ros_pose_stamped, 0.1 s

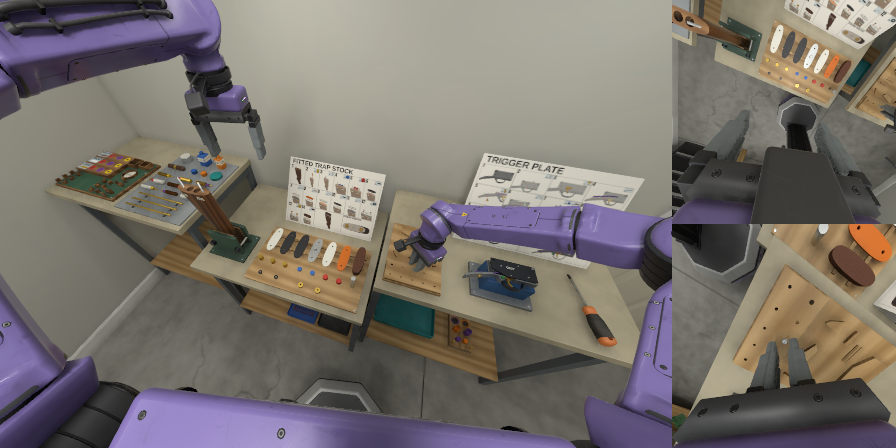R 501 -207 918, -1 0 -100, 86 51 -1, 17. L 545 263 1257, 0 0 -100, 0 -100 0, 94. Base. Camera 127 7 1530, 64 6 -77, 9 -100 0
right_pose: {position: {x: 0.5009, y: -0.2074, z: 0.9176}, orientation: {x: -0.495, y: -0.869, z: 0.002, w: 0.003}}
right_gripper: {position: 0.0168}
left_pose: {position: {x: 0.5453, y: 0.2631, z: 1.2566}, orientation: {x: -1.000, y: 0.000, z: 0.000, w: 0.000}}
left_gripper: {position: 0.0940}
base: {forward: 0.0000, left: 0.0000, turn_left: 0.000}

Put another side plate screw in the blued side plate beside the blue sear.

right_pose: {position: {x: 0.5007, y: -0.2054, z: 0.9155}, orientation: {x: -0.480, y: -0.877, z: 0.000, w: -0.001}}
left_pose: {position: {x: 0.5450, y: 0.2628, z: 1.2568}, orientation: {x: -1.000, y: 0.000, z: 0.000, w: 0.000}}
